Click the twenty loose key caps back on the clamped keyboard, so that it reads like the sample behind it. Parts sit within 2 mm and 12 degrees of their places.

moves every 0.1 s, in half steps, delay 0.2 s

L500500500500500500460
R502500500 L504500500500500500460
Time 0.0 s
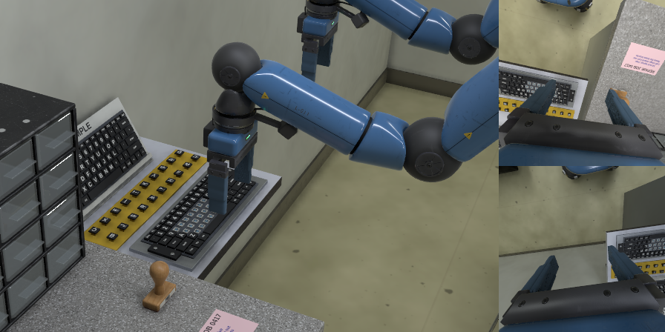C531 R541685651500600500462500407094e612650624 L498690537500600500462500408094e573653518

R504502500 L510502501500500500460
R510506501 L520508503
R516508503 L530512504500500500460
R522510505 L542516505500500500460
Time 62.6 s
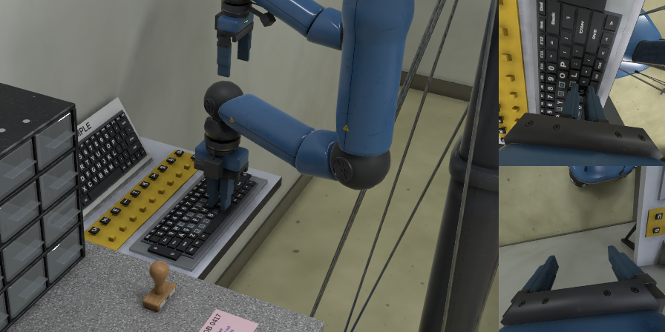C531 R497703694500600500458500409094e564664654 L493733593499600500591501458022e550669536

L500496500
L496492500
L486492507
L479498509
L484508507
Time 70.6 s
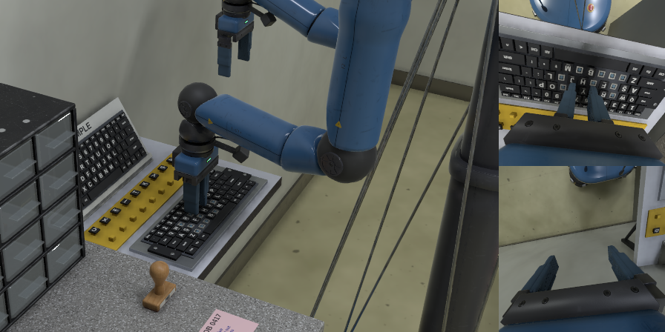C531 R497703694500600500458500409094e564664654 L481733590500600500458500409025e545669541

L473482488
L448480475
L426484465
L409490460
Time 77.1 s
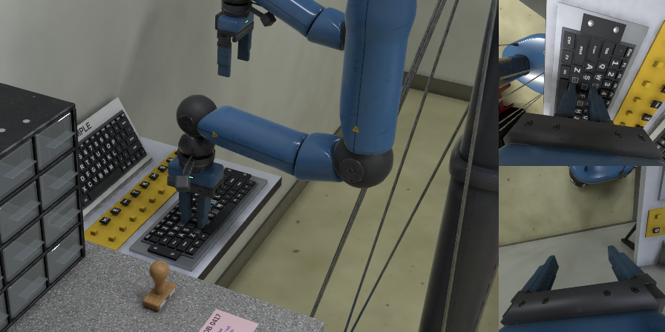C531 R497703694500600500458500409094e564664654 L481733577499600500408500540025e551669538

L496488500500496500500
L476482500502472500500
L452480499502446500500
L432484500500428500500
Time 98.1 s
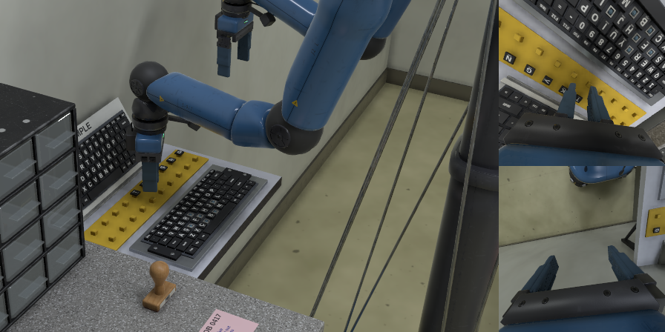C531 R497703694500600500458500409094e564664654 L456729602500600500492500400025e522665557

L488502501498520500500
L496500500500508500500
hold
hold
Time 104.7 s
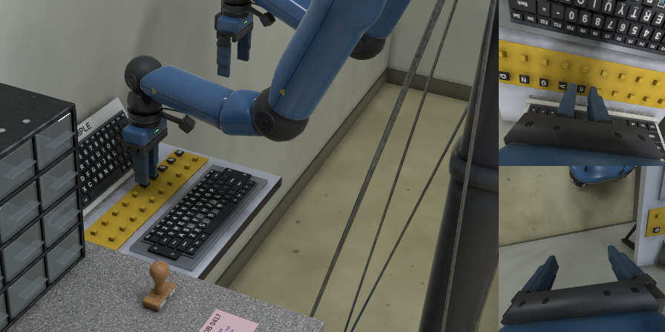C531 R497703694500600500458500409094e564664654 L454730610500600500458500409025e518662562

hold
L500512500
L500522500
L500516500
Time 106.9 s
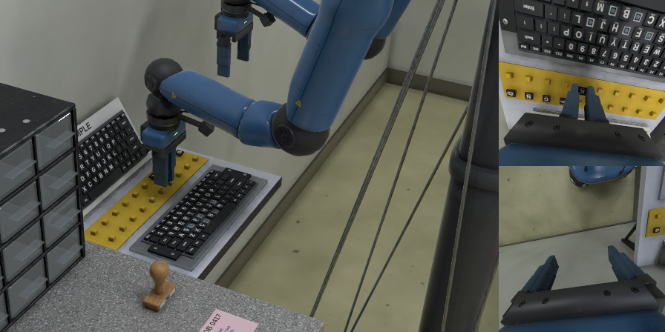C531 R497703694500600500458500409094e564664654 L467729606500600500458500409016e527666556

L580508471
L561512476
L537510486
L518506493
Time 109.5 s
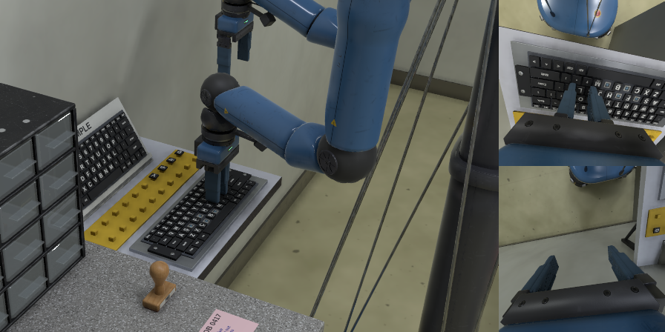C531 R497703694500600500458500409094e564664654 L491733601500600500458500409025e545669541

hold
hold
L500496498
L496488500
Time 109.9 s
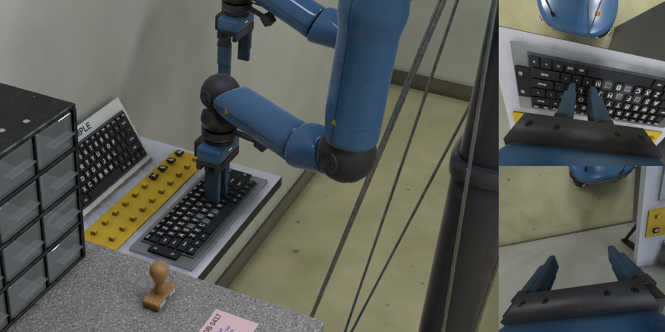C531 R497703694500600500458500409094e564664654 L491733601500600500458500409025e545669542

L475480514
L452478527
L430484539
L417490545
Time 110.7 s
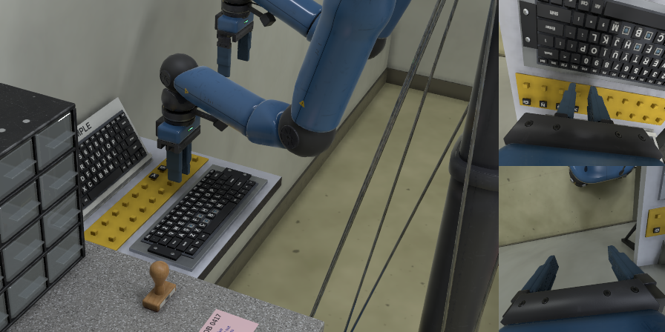C531 R497703694500600500458500409094e564664654 L469729613500600500458500409025e529667556

L465504518
L485502509
L496502502
hold
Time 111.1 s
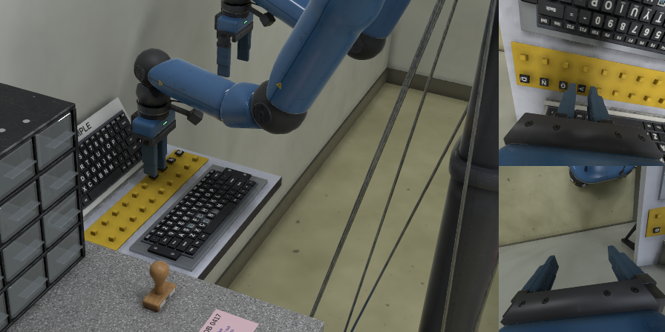C531 R497703694500600500458500409094e564664654 L458730619500600500458500409025e518661566

hold
L500512500
L500522500
L500518500
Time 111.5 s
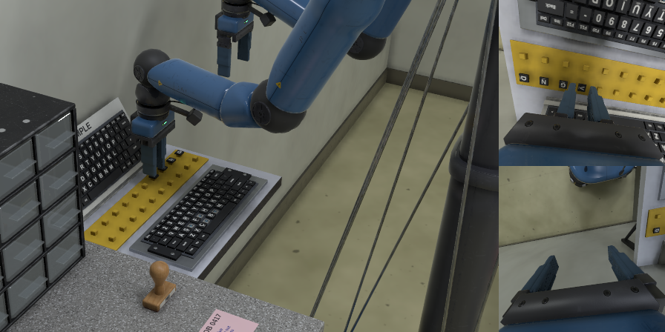C531 R497703694500600500458500409094e564664654 L458730619500600500458500409025e517661566

hold
L500502500
L500500500500500500489
hold
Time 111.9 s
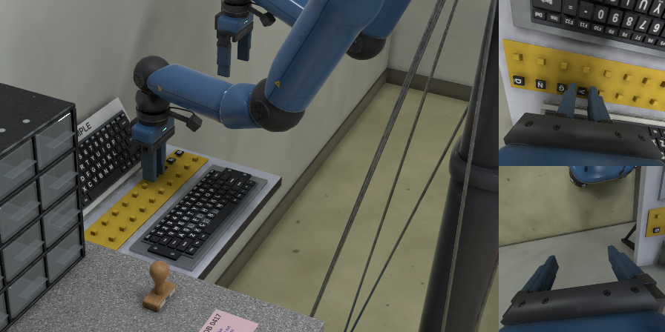C531 R497703694500600500458500409094e564664654 L458734619500600500458500409025e517661566

hold
hold
L500498500
L500490500
L504484496500506500500
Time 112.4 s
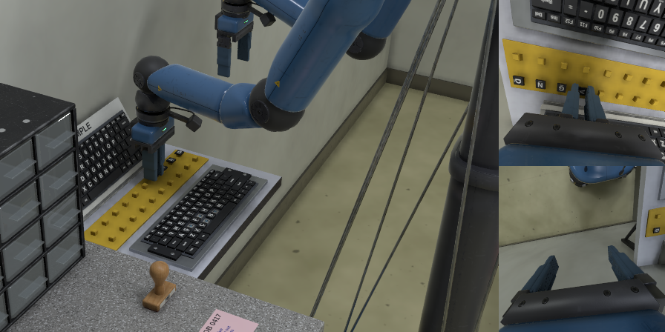C531 R497703694500600500458500409094e564664654 L458734619500600500458500409016e516661567

L519482477500528500500
L535484456500554500500
L550488435500574500500
L557490422500584500500
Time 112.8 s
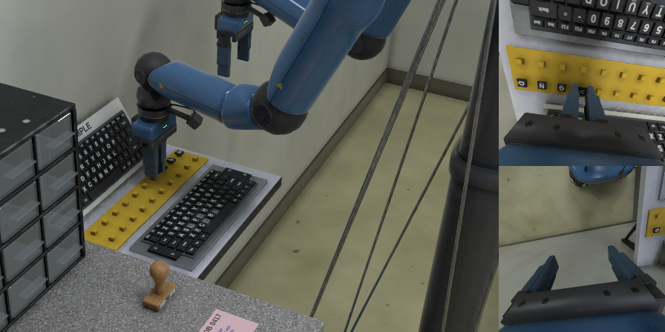C531 R497703694500600500458500409094e564664654 L459731617500600500450500413016e519662564

L561494420500588500500
L561498420500588500500
L561502420498588500500
L557506424498586500500
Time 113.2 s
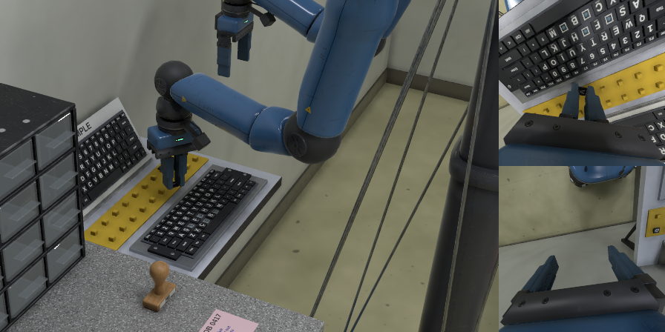C531 R497703694500600500458500409094e564664654 L471728601500600501409500458016e533668551

L550510435498578500500
L539512449500566500500
L524508468500542500500
L511504483498520500500
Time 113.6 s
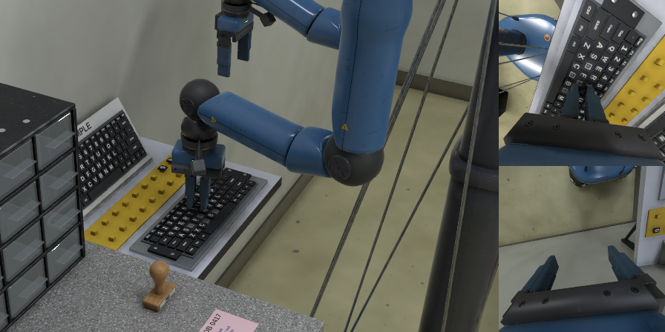C531 R497703694500600500458500409094e564664654 L484730585500600500402500522016e549669538

L504502494498508500500
hold
hold
L500500500
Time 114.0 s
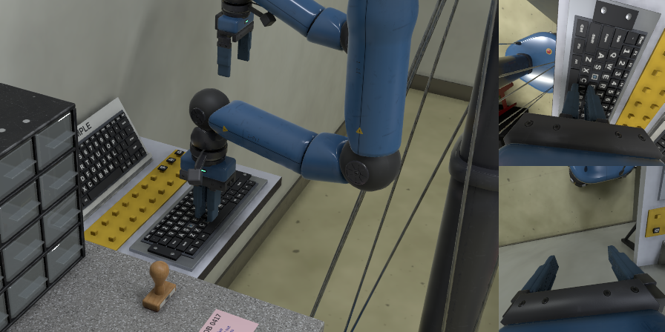C531 R497703694500600500458500409094e564664654 L487731580500600500409500542016e554669535

L500502500
L500506500
L500510500
L500508500
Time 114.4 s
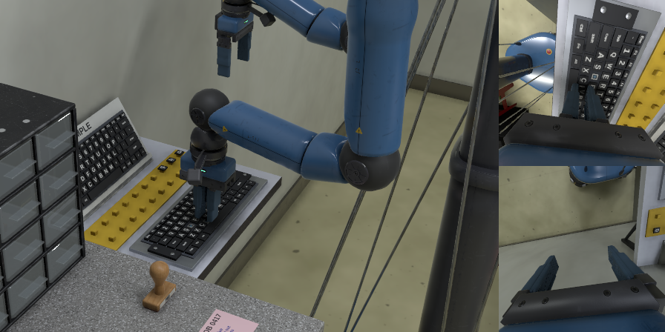C531 R497703694500600500458500409094e564664654 L487731580500600500409500542016e553669535

L500506500500500500509
hold
hold
hold
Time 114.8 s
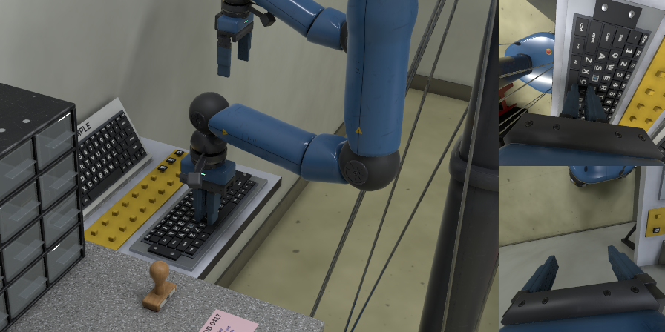C531 R497703694500600500458500409094e564664654 L487733580500600500409500542016e553669535

hold
hold
hold
L498496502
L496490502
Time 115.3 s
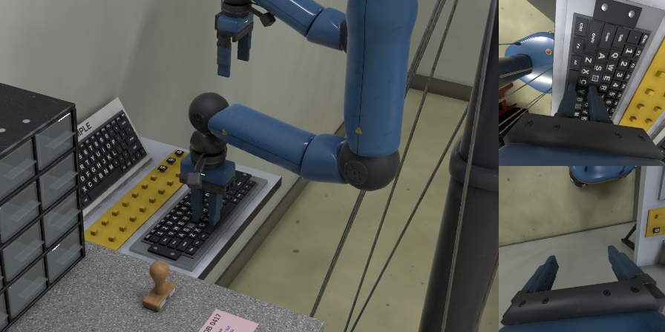C531 R497703694500600500458500409094e564664654 L487733580500600500409500542025e553669535

L486492507
L479500509
L482508507
L494512502
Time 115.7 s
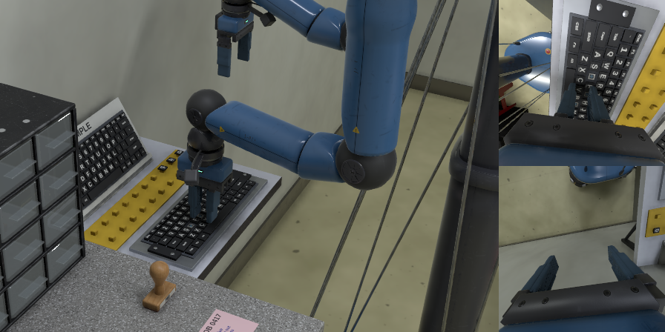C531 R497703694500600500458500409094e564664654 L485732581500600500409500542025e552669536

L500508500
hold
hold
hold
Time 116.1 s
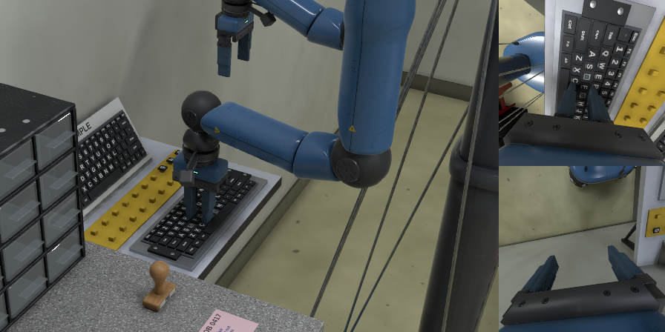C531 R497703694500600500458500409094e564664654 L484733581500600500409500542025e550669538

L500496500
L496488504500494500500
L488482527500470500500
L475480554502444500500
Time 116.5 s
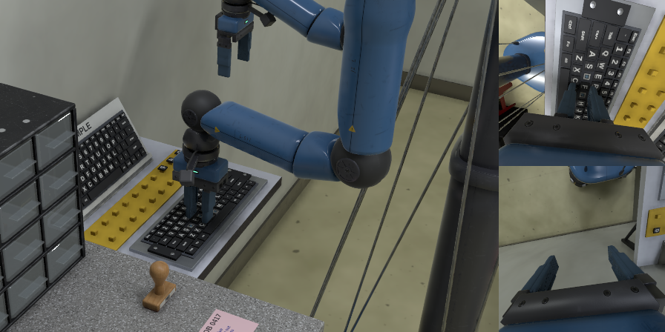C531 R497703694500600500458500409094e564664654 L484732582500600500409500541025e550669538

L465484574500428500500
L460490587500418500500
L456494593500412500500
L454496593502412500500
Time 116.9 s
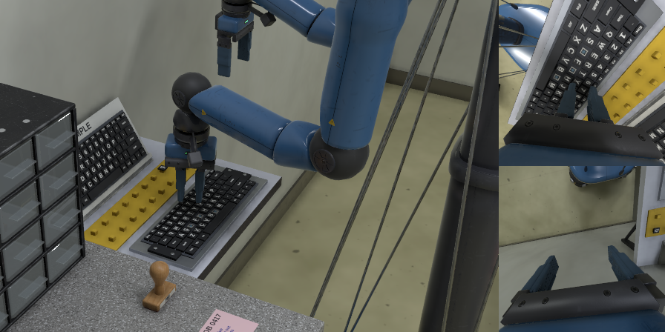C531 R497703694500600500458500409094e564664654 L477729595500600500400500497025e542669544

L456500593502412500500
L458504589500414500500
L463504577500422500500
L472504560502434500500
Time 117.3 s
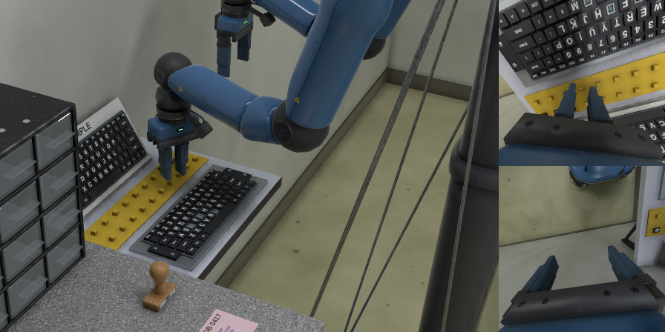C531 R497703694500600500458500409094e564664654 L467729615500600500424500435025e527666558

L482504537502456502500
L493502516502480502500
L498500504502494500500
L500500500500498500500
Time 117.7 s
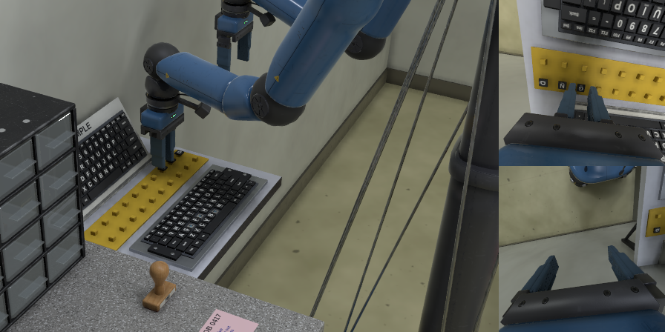C531 R497703694500600500458500409094e564664654 L462730627500600500457500410025e517660570

L500500500
hold
hold
hold
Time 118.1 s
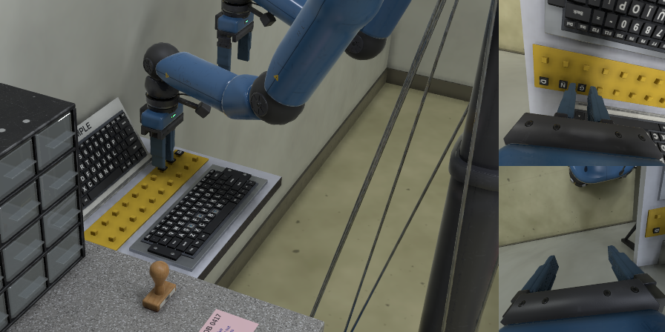C531 R497703694500600500458500409094e564664654 L462730627500600500459500409025e517659571

L500512498
L500522498
L500516500
L500508500
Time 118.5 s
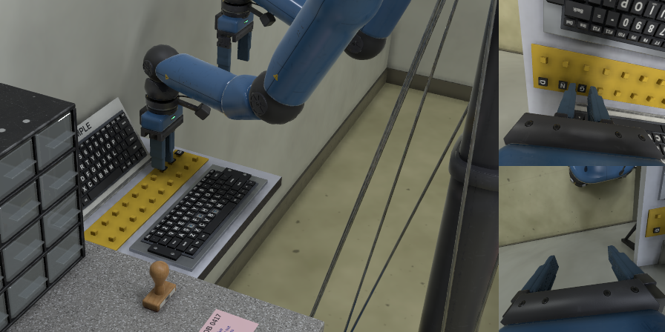C531 R497703694500600500458500409094e564664654 L461732627500600500458500409025e517659571

hold
L502500500
L502498500500500500489
hold
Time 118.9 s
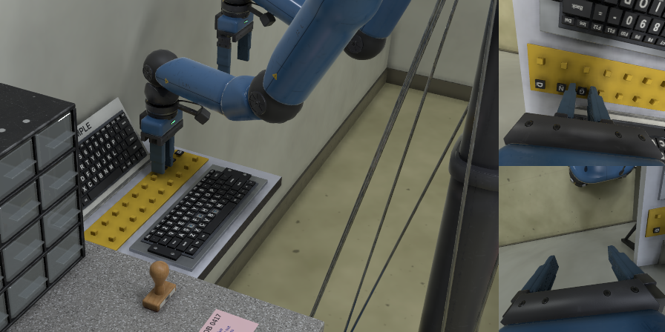C531 R497703694500600500458500409094e564664654 L461734627500600500458500409025e516659571

L500500500
hold
L500498500
L500492500
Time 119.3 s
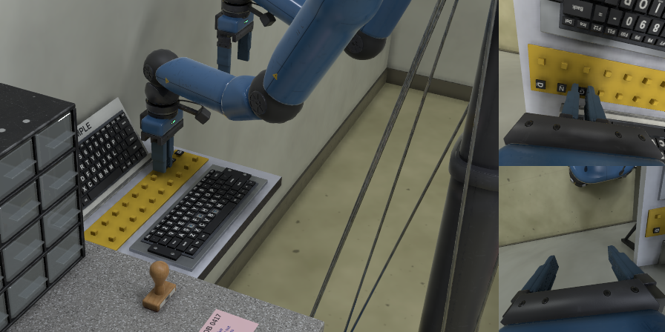C531 R497703694500600500458500409094e564664654 L461734627500600500458500409016e516659571

L502484494
L514482473
L527482450
L536486430
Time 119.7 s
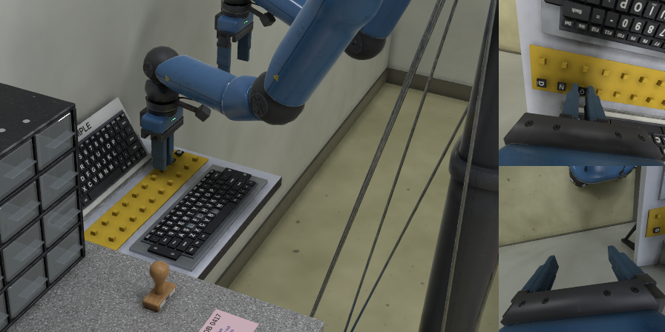C531 R497703694500600500458500409094e564664654 L462731626500600500458500409016e517660570

L543490417
L546494411
L544498411500500500500
L544504413
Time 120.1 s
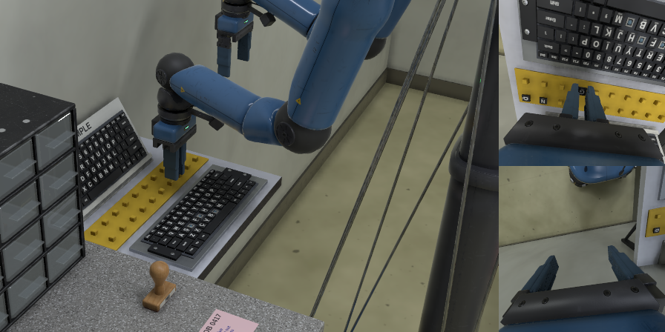C531 R497703694500600500458500409094e564664654 L470729610500600500458500409016e527666558

L545508415
L537510427
L530510442
L520508465
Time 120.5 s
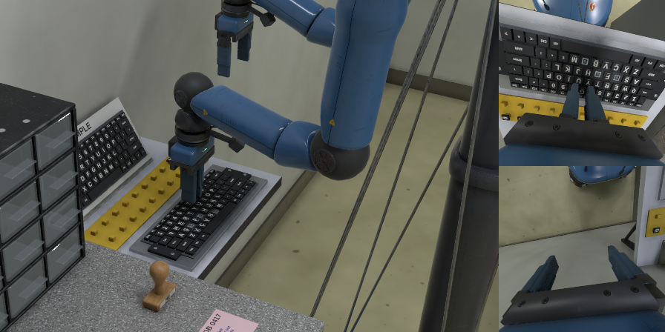C531 R497703694500600500458500409094e564664654 L480729591500600500458500409016e542669543

L509506483
L502502494
hold
hold
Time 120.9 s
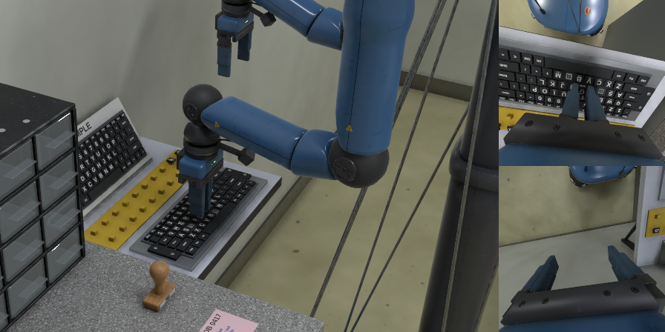C531 R497703694500600500458500409094e564664654 L484731584500600500458500409016e549669538

hold
L500506500
L500510500
L500508500
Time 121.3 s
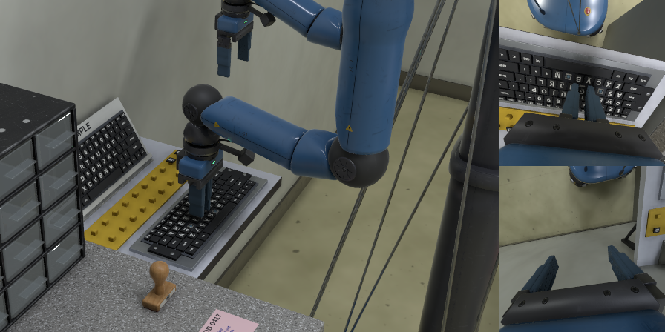C531 R497703694500600500458500409094e564664654 L484731584500600500458500409016e549669538

L500506500500500500509
hold
hold
hold
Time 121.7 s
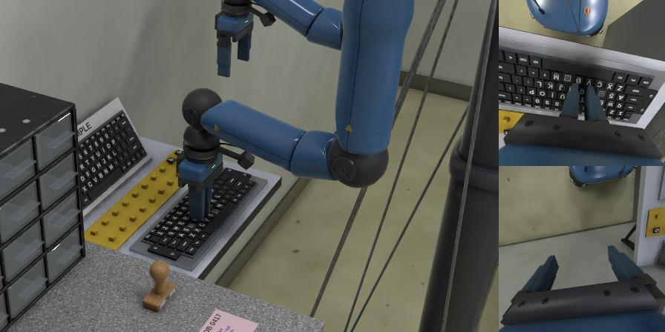C531 R497703694500600500458500409094e564664654 L484733584500600500458500409016e549669538

hold
hold
hold
L502494502
L502490506
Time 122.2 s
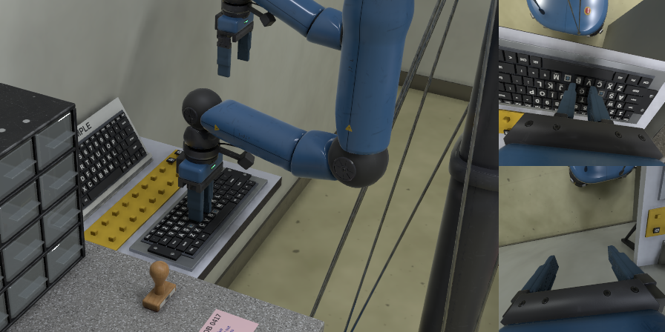C531 R497703694500600500458500409094e564664654 L484733584500600500458500409025e549669538

L507494516
L509500521
L507508514
L502512504
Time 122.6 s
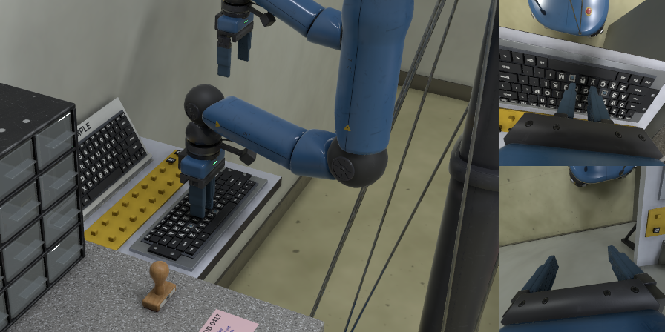C531 R497703694500600500458500409094e564664654 L485732586500600500458500409025e549669538

L500508500
hold
hold
hold
